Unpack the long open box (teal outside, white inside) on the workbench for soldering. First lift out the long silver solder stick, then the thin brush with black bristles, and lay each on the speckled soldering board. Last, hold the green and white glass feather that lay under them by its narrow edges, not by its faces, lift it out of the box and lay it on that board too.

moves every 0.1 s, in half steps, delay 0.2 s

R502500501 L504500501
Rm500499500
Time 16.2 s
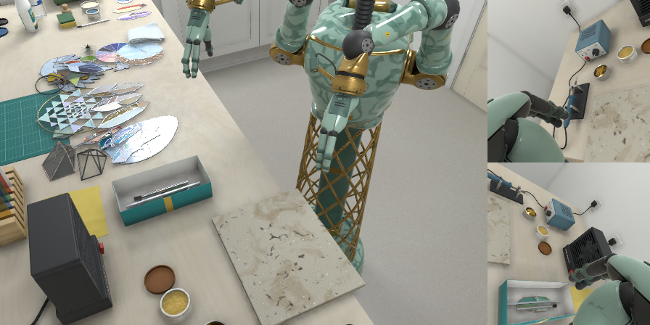C544 R473621456500600500463500407080t513490603i518589604m503590605e531586474 L538634393500600500537500593080t513510603i518411604m503411605e596588443

Ri498500500m500484499 L503500503
Ri496500500m500463488
Ri496500500m501453468
Ri497500500m502464463
Rm501484473
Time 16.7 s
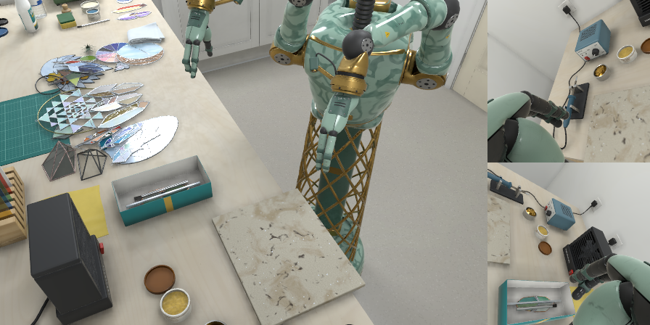C544 R472621456500600500463500407073t513490603i515589604m503562599e531586474 L538634394500600500537500593080t513510603i518411604m503411605e596588443

hold
Rm500498494
Rt500501500m500499496
R501508498500496502500t500509501i500492501 L508500500
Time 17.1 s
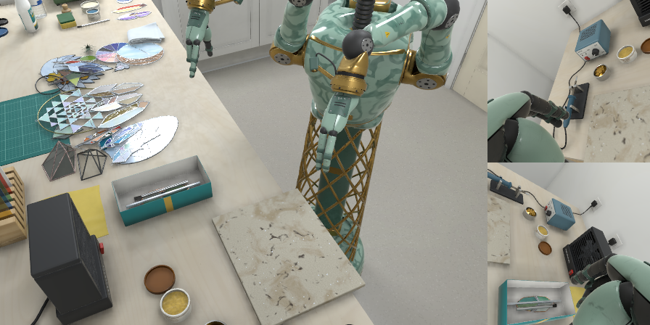C544 R472621456500600500463500407061t513490603i513589604m505537566e531586474 L538634394500600500537500593080t513510603i518411604m503411605e596588443

R497522488500490502500t500513501i500489501 L516500500
R493540479499484502500t500515501i500487501 L530500497
R489554472499478502500t500513500i500487500 L542498496
R485564465499474504500t500512500i500487500 L556496492
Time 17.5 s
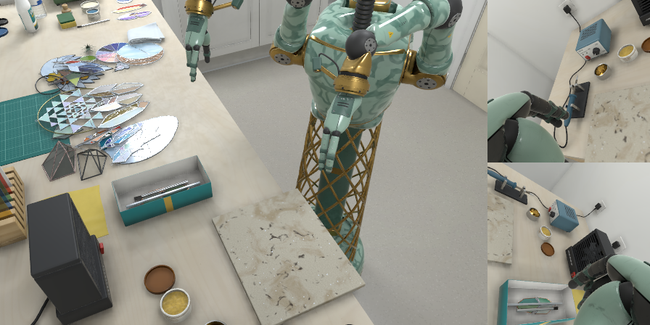C544 R471625454499600500468500405046t513499604i513579605m505536563e530587473 L540634393500600500537500593080t513510603i518411604m503411605e597587443

R482572459499470506500t500513500i500488500 L566496490
R479578458499468506500t500512500i500488500 L574498490
R479580458499466504500i500489500 L578496491
R479580456499466504500t500508500i500495500 L580496491
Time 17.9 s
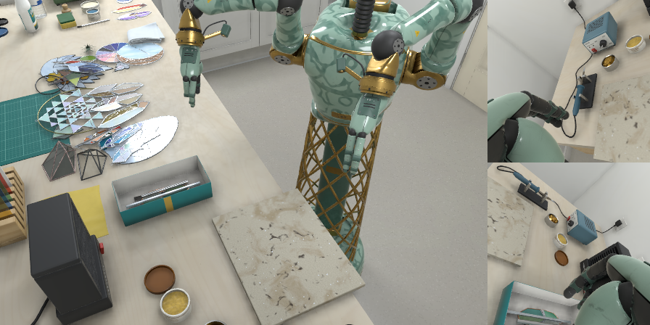C544 R467640446496600500489500401023t513514605i513564605m505536563e523589469 L552634391500600500537500593080t513510603i518411604m503411605e607585444

R479580456499468506500t500503500i500495500 L582496490
R479578458498468507500t500504500 L580496489e560510493
R480576460498468507500t500503499i500494499m500501499 L576496490
R483568463499472506500t501512496i501487496m501500498 L568498492
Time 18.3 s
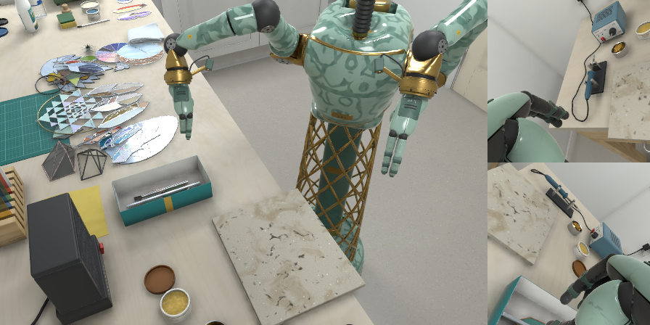C544 R461659435494600499515500401011t513522605i513556606m505536563e510596464 L570633388499600500537500593080t513510603i518411604m503411605e621584446

R487556470499476504500t500501500i499500500m501500500 L558498492e539516492
R488542478497482505500i499504501 L544498495e534520488
R492528485499488502500t499495502m500500501 L531498499e521516486
R498516492499492502500 L516498500e510510489
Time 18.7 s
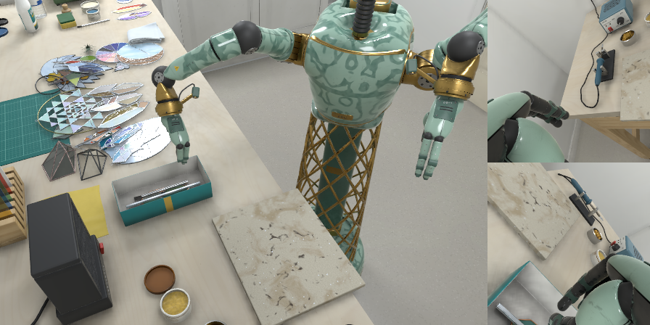C544 R457673427491600497535500406002t513528603i513549604m506536562e499607461 L583632386500600500537500593080t513510603i518411604m503411605e633587446

hold
hold
hold
hold
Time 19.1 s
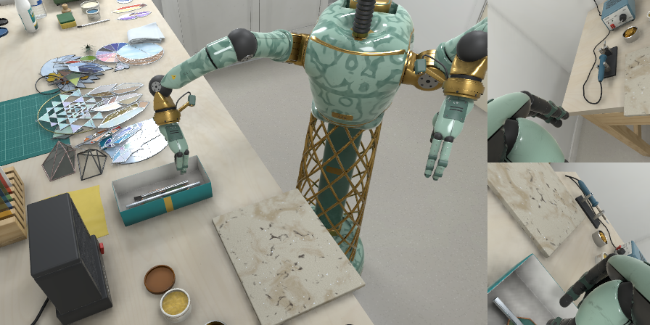C544 R456676426490599496540500408008t513524605i513554605m506536563e497612460 L586632385500600500537500593080t513510603i518411604m503411605e637589445

hold
L503500505
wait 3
R514512513501500498500
R524528521 L502502501
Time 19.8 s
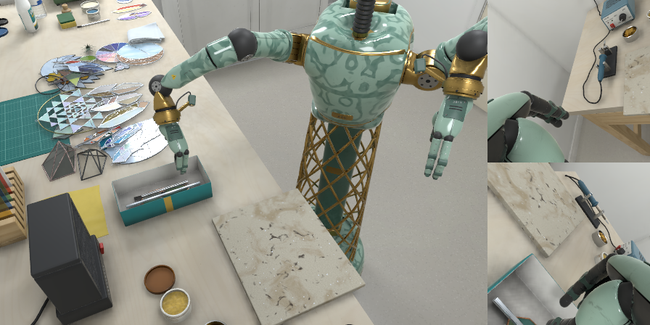C544 R456676426490599496540500408008t513524605i513554605m506536563e497611460 L586632386500600500537500593080t513510603i518411604m503411605e637589445

R524540521
R521546519501498498500
R520542516
R520534514500500500500
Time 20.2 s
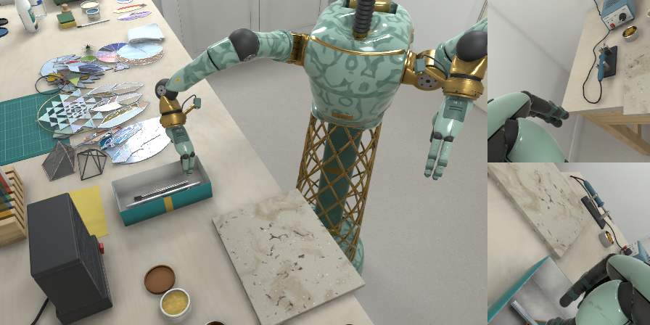C544 R460681429491600496539500408008t513524605i513554605m506536563e498612459 L586632386500600500537500593080t513510603i518411604m503411605e637589445

R528520514
R535506516
R537500518
R537498518
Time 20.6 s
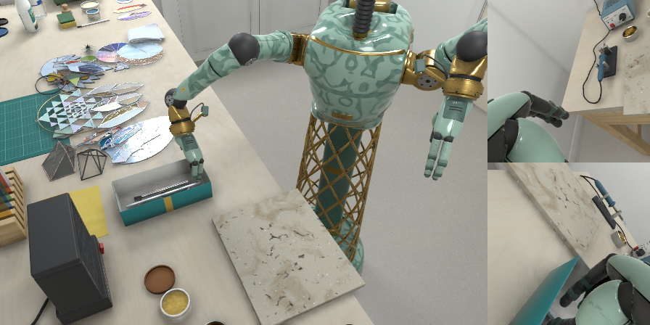C544 R464689432492600496540500408008t513524605i513554605m506536563e499613458 L586632385500600500537500593080t513510603i518411604m503411605e637589445

R533498517
R526500514
R516500508
hold
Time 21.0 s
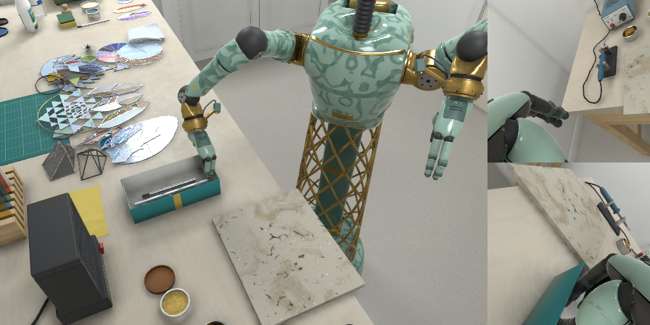C544 R472689435491600496540500408008t513524605i513554605m506536563e503609458 L586632386500600500537500593080t513510603i518411604m503411605e637589445

Ri500501500
hold
R498500500
R489506490
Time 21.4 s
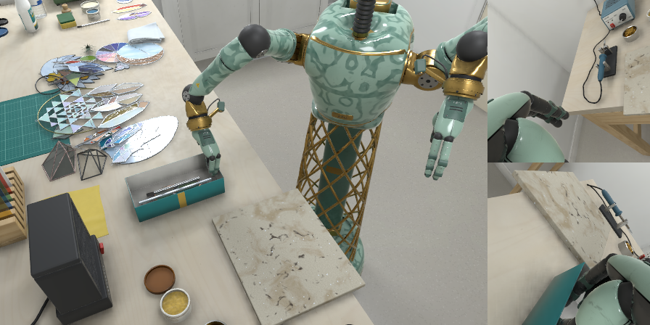C544 R474689436492600496540500408008t512524605i513554605m506536563e504608457 L586632385500600500537500593080t513510603i518411604m503411605e637589445

R483512480
R486520485
R493524496
R498522500
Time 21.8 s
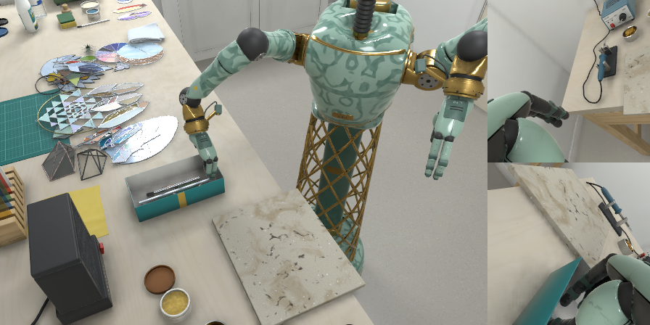C544 R472690433492600497540500409009t512524605i513555605m506536563e503611457 L586632386500600500537500593080t513510603i518411604m503411605e637589445

R501516504
R503508503
hold
hold
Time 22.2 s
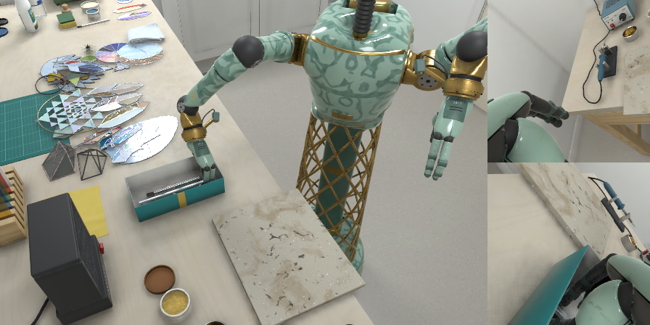C544 R471695432492600496540500409008t512525605i513555605m506536563e501614456 L586632386500600500537500593080t513510603i518411604m503411605e637589445

Rt502499500 L498500500
Rt502504500i501496500
Rt501505500i500496500
Ri500496500
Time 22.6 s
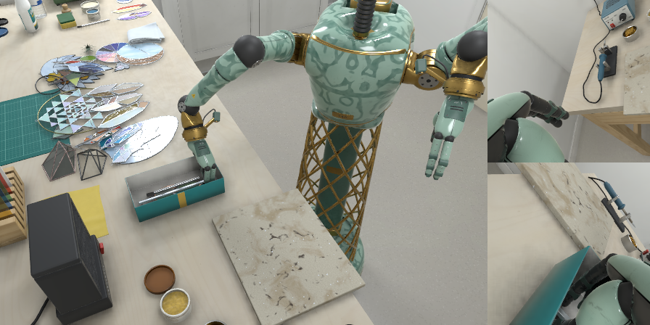C544 R471695432492600496540500408008t511524604i513554605m506536563e501614456 L587632386500600500537500593080t513510603i518411604m503411605e637589444

Rt501507500i500495500
Rt501507499i500495500
Rt502508499i501495500
Rt502508499i501494500
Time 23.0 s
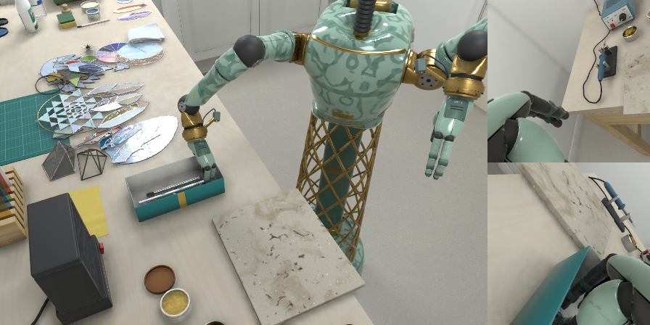C544 R471695432492600497540500408004t511527605i513550606m506536563e501614456 L587632386500600500537500593080t513510603i518411604m503411605e637589444

R500506500i501494500
Rt501504499i500497499
Rt501511496i501492496m500500498
Rt502517493i502486493m500500497
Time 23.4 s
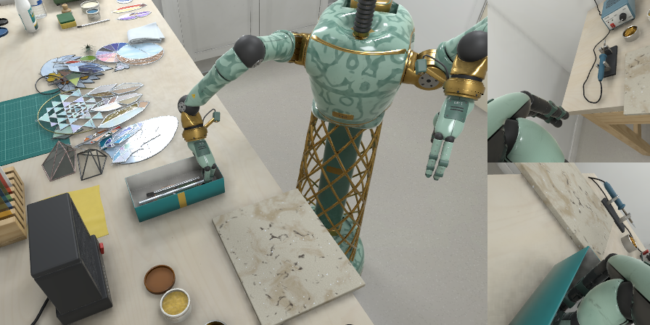C544 R471695432492600497540500409000t512530605i514545606m506536563e501614456 L587632385500600500537500593080t513510603i518411604m503411605e637589444

Rt503518493i503485493
R500504502m500500497
R500496502499498502500m500500497
R500486500
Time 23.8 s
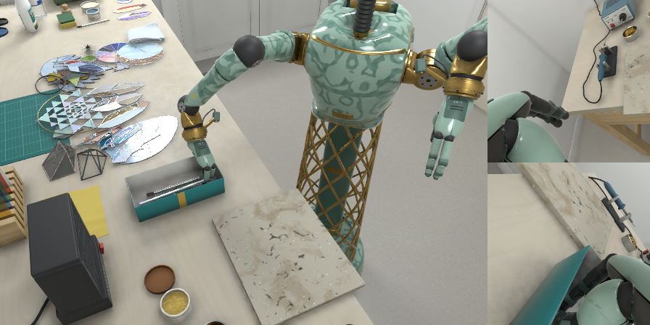C544 R471695432492600497540500408000t512531604i514544605m506536560e501614456 L586632386500600500537500593080t513510603i518411604m503411605e637589444

R500476502497500505500t502517493m500500497
R501470504
R501462504496500507500
R496452501495500512500m500500498
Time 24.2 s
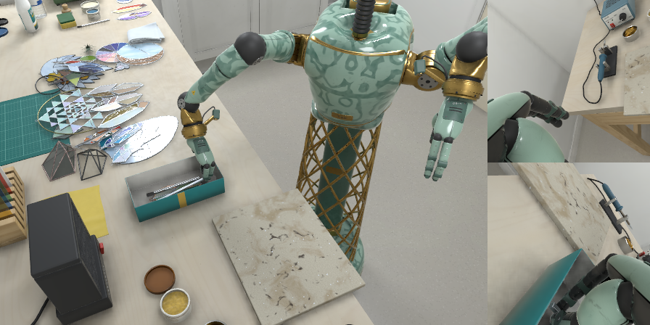C544 R470691432489599495541500409000t512532604i514545605m506537556e502612457 L586632385500600500537500593080t513510603i518411604m503411605e637589445

R488440495493500514500
R479428491492500518500
R468420487491500521500t504516494i503485493m500501498
R459418483491500521500
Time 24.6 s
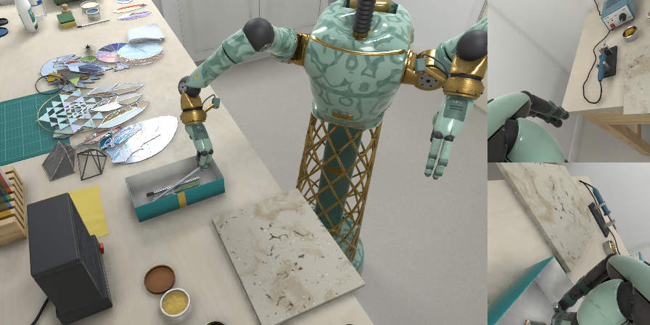C544 R467677430478597490541500409000t511532604i514545605m506537554e508603459 L586632386500600500537500593080t513510603i518411604m503411605e637589445

R449422478489500521500
R440430476489500523500
R431442472489500523500
R426448469489500523500
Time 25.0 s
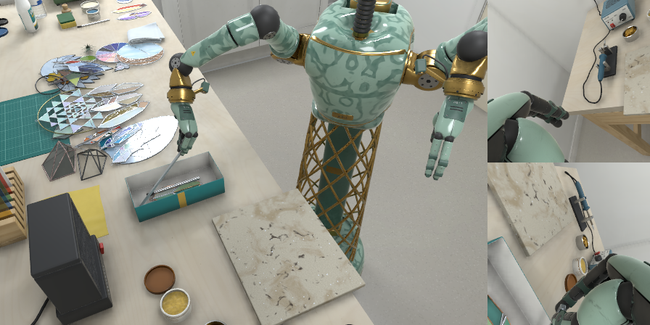C544 R457661426464592484541500409000t511532604i514544605m506538553e509599462 L586632385500600500537500593080t513510603i518411604m503411605e637589445

R431446472491500521500
R441440477492500516500
R468432487493502512500
R491426498
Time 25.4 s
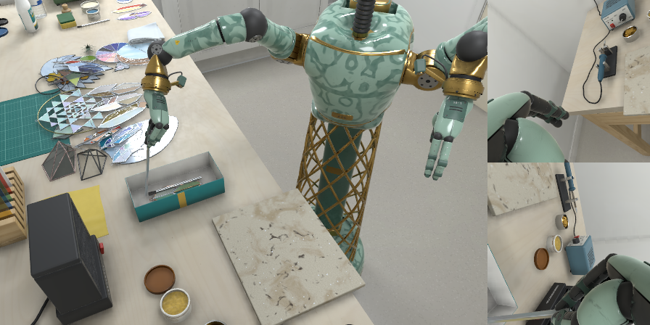C544 R441648419451584478541501409000t511533604i514543604m506538553e503602463 L586632385500600500537500593080t513510603i518411604m503411605e637589445

R504434501499500502500
R507454502
R503476503
hold
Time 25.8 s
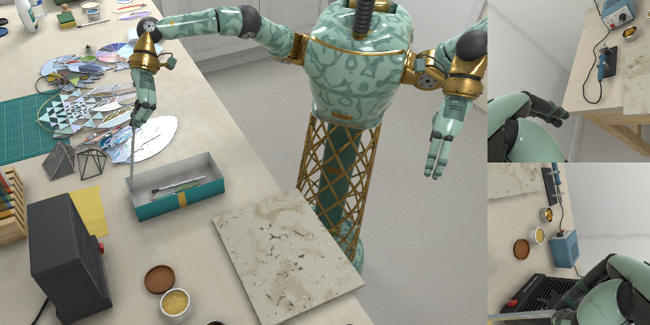C544 R438634418447582477541500409000t511533604i514543604m506538553e500601466 L586632386500600500537500593080t513510603i518411604m503411605e637589445

hold
hold
hold
Re492496510
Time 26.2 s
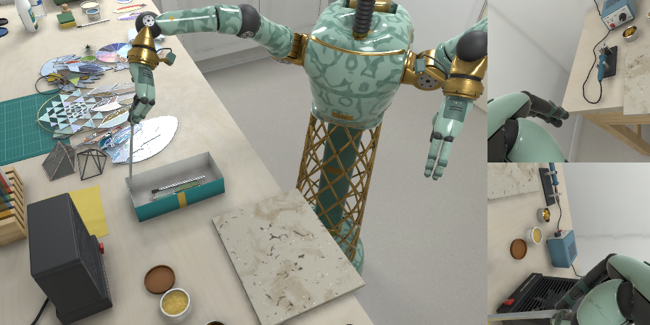C544 R437632417447582477541500409000t511532604i514544605m506538553e499601467 L586632385500600500537500593080t513510603i518411604m503411605e637589445

Re487490522
Rt505517493i502486494e485492522
Re485494522
Re483496523
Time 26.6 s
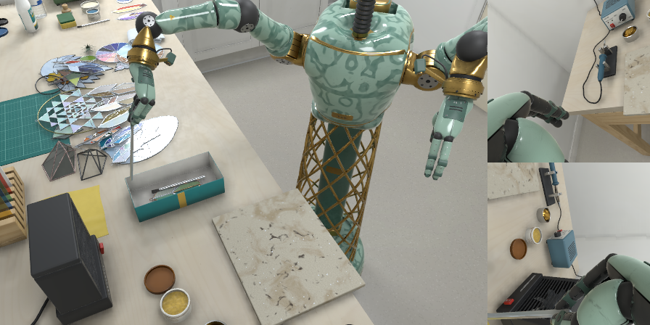C544 R438632417447582477541500409000t511532604i514544605m506538553e498599470 L586632386500600500537500593080t513510603i518411604m503411605e637589445

Ri495487493e482498521
R510500500t504512495i494491495e488496517
R525500492e505490505
R543500483499500502500t508510497i499488494
